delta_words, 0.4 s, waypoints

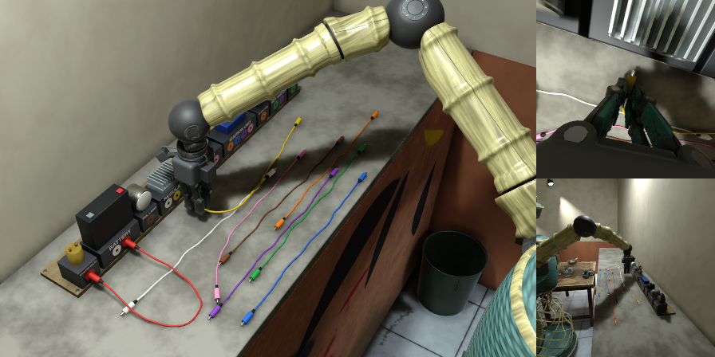R -157 987 1005, 0 100 1, 55 0 84, 10. Base. Camera 2053, 0 67 74, 100 0 0

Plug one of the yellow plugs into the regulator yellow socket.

R left 8 away 5 close 10 B501500500
